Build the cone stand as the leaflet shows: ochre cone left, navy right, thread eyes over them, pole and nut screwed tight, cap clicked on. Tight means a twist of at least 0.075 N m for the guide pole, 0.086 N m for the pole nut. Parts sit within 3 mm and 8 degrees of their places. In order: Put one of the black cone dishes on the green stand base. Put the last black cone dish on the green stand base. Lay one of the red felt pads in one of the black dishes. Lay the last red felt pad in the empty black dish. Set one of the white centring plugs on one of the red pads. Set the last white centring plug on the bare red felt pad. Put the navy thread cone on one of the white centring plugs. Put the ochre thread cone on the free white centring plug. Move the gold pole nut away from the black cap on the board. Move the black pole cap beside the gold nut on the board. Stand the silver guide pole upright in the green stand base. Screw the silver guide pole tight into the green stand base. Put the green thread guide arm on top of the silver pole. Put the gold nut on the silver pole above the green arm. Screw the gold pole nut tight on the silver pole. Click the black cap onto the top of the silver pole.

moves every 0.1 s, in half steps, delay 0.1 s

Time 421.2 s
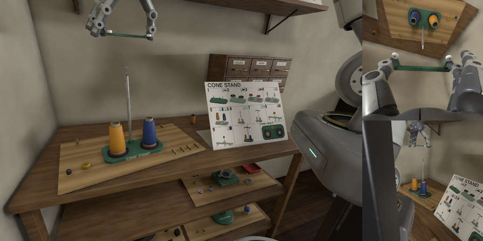C523 R454491399483595524419500442124t500424676i530600675m500571679r470600675e564423366

R497554499500500500500
R498552501
R498550501500500500500
R500546500
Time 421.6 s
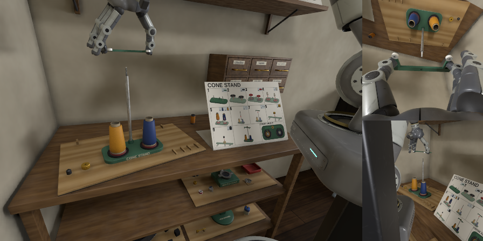C523 R454503399483596524418500442124t500424676i530600675m500571679r470600675e562424368

R500536500
R502526499
R502518499
R500512500
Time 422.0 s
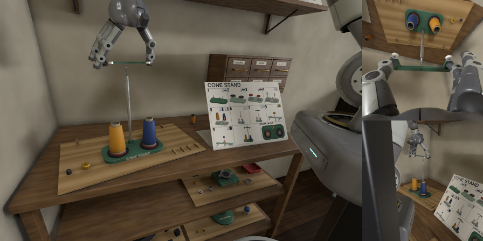C523 R454512399483596524418500443124t500424676i530600675m500571679r470600675e561425369

hold
R500500500
hold
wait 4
R500502500506502504500
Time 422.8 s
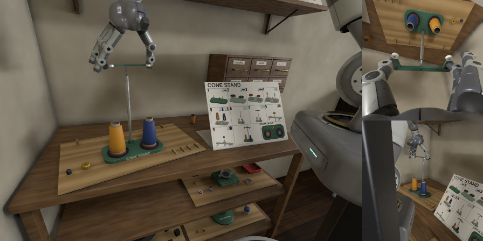C523 R454513399483596524418500442124t500424676i530600675m500571679r470600675e561425369

R502506499512502509500
R501510497509500507500
R502512499
R501510502
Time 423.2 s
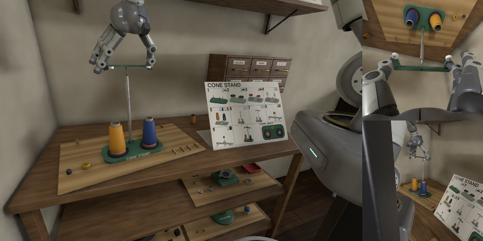C523 R454514399479593530418500443124t500424676i530600675m500571679r470600675e562424367

hold
hold
hold
hold
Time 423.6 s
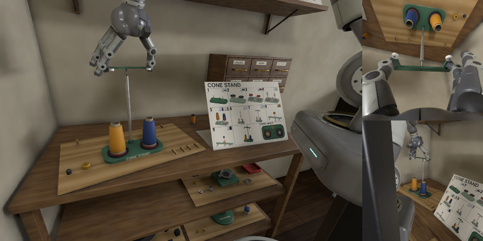C523 R454516399479593530418500443124t500424676i530600675m500571679r470600675e562424367

R500512500
R498522501
R498526501
R500524500t500517502m500474501
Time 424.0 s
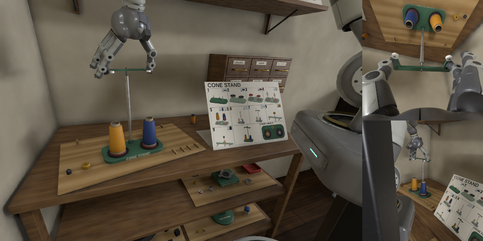C523 R454518399479593530418500443124t500424676i530600675m500571679r470600675e562424368

R502516499t500506501m500491501
R500508500t500499500m500501500
Rt500498500m500502500
Rt500497500m500503500
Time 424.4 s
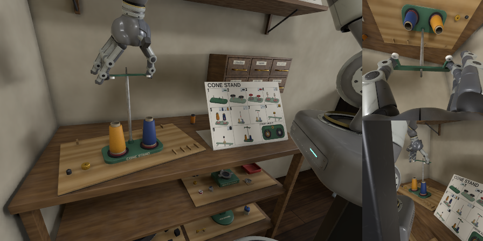C523 R454522399479593530418500443126t500423676i530600675m500572678r470600675e561425368

Rt500496501m500504501
Rt500492502i500512493m500513500r500512493
Rt500491500i500518488m500511500r500518488
Rt500494499i500517488r500517488
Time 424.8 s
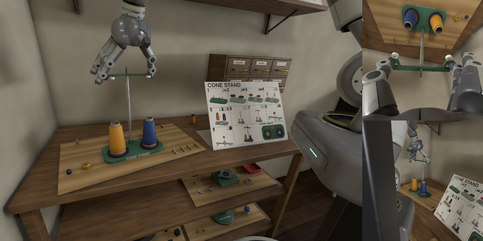C523 R453522399479593530418500443138t500418676i530602674m500579679r470602674e561425368

Ri500510492r500510492
Ri500507494
Rt500499500
Rr500506495
R500494500r500506495
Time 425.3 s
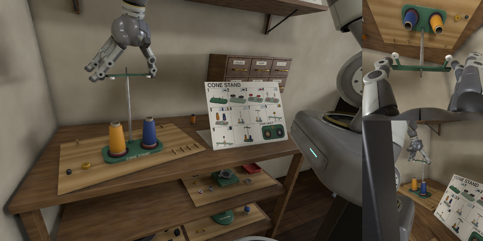C523 R453522399479593530418500443151t500411676i530614666m500586678r470615665e561425368

R499472498r500504496
R496444495500498500500t500505500i500510491m500497500r500509492e511494496
R478428478497492499500t500512500m500489500r500508493
R454430461495484498500t500512500
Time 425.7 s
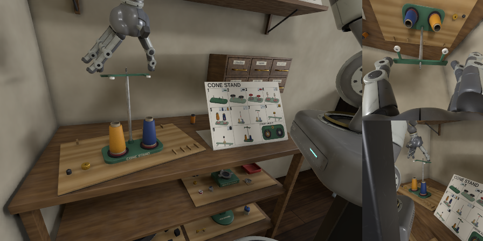C523 R453513398478593529419499442147t500414676i530616664m500584679r470617663e562424368

R431462443494476494500t500510499m500490499
R419498431493470492500t500507499m500490499
R413522427492462490500t500505500m500489500
R417530432491452486500t500505500m500488500
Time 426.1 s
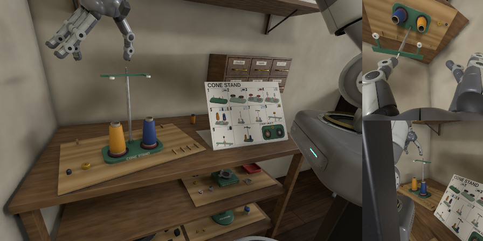C523 R437507384478596520432500427121t500426676i530619662m500570678r470621660e553429369

R431528443490446482500t500507500m500488500
R447524457489444481500t500508500m500488500
R466530463489448481500t500509500m500488500
R491552463494460483500t500509500m500488500
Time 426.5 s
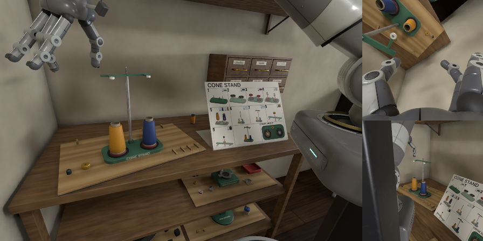C523 R424513372488599505467500406100t500433676i530619662m500556678r470622660e533444370

R508572468498476488500t500509500m500488500
R509584482498490494500t500509500m500488500e492522520
R502584495t500509500m500488500e494522525
R500574500t500509500m500488500e496518518
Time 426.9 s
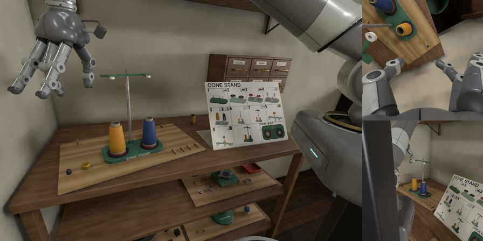C523 R424530367495600501482500402077t500442676i530619662m500542678r470622660e526452371

R499556498t500509500m500489500e496514512
R501550497t500511500m500495500e496514512
R500550500t500512500m500496500e495516510
R498552501t500512500m500498500e493518509
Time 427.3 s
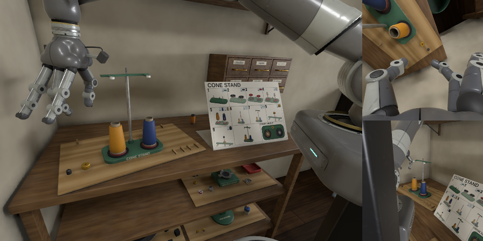C523 R424543366495600501482500402056t500452676i530619662m500531678r470622660e525456374

R497550499t500512500e493518509
R500548500t500504500e493518509
R500550500t500504499i500505496m500492498r500502498e493520509
R498550501t500503500i500506495m500499500r500503497
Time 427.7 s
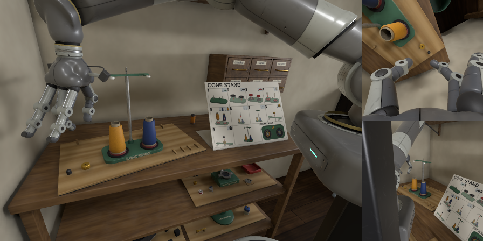C523 R424554366495600501482500402043t500463676i530619662m500529678r470622660e523461376

R498552501t500505500
R498552501t500505500
R498550501t500504499i500501499m500495499r500503497
R498550501t500502500i500501499m500501500r500505496
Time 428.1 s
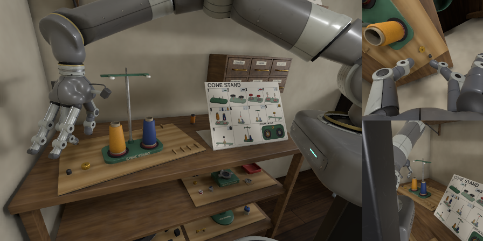C523 R423566367495600501482500402037t500467676i530624657m500528678r470621660e520466377

R497548499
R497546499
R498542501r500501499
R501536502
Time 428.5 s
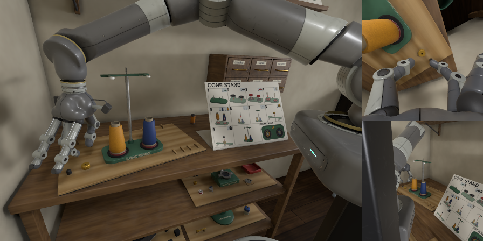C523 R423576366495600500482500402036t500468676i530625657m500528678r470625657e518471377

R498526501
R500520500
R500514500
hold
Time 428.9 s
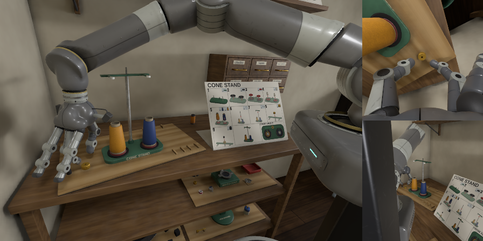C523 R423582367495600501482500402037t500469676i530625657m500528678r470625657e516474378

hold
hold
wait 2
R500518500e496514506
R497534499t500504500m500496500e491526505
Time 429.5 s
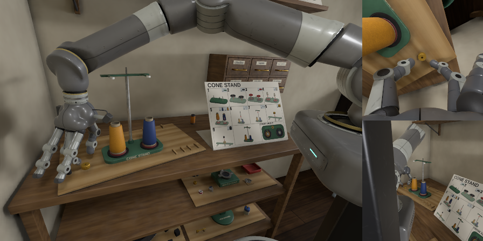C523 R423583367495600501482500402037t500469676i530625657m500528678r470625657e516475378

R498540501t500505500
R498532501t500505500m500495500
R500518500t500505500m500496500
Rt500505500m500496500
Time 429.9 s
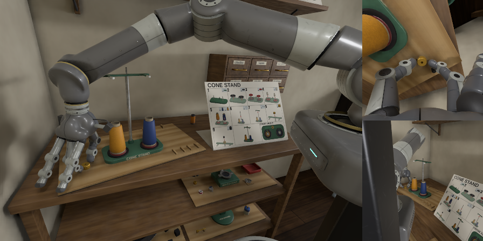C523 R422590367495600500482500402028t500473676i530625657m500524678r470625657e515480378

Rt500505500m500496500
Rt500505500m500496500
Rt500501500m500499500
Rt500502499i500498501m500495498r500498501
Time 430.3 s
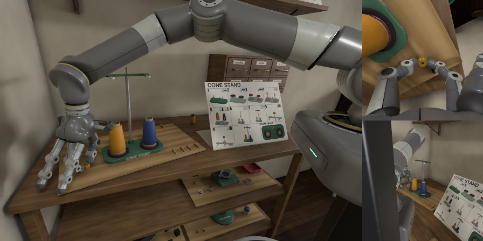C523 R422591367495600501482500402021t500477676i530625657m500521678r470625657e514480378

Rt500505498i500494505m500491497r500494505
Ri500493506r500493506
Rt500506498i500492506r500492506
Ri500492506r500492506
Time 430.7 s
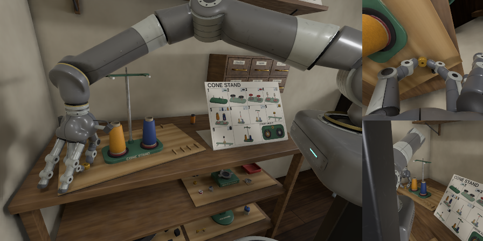C523 R422591367495600501482500402020t500477676i530620661m500520678r470619662e515480379

Ri500492506r500492506
Ri500492505r500492505
Ri500492505r500492505
Ri500492505r500492505
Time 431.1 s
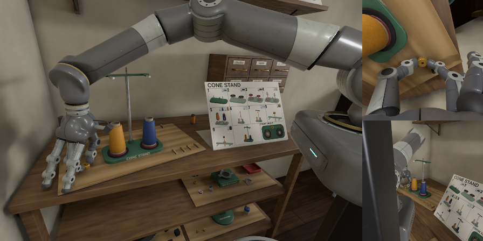C523 R422591367495600501482500402020t500477676i530610668m500520678r470609669e515480379

R500494500i500492505r500492505
R502468499i500492505r500492505
R504436501i500492504
R504406501
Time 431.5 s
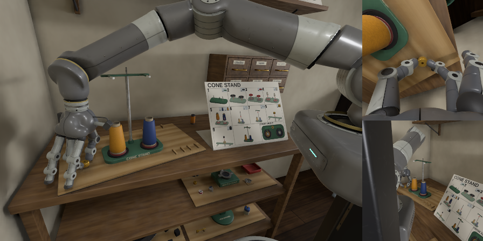C523 R422586367495600501482500402020t500477676i530600674m500520678r470600674e515478378

R506388500
R507378502i500497501e527440493
R507376502e526446491
R508376504e525450487
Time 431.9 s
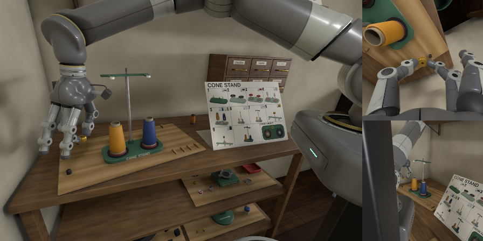C523 R424561367494600501482500402020t500477676i530595676m500520678r470598675e521465377

R508378506e522454484
R507378508e521458482
R508378510e516462480
R509378514e516466480
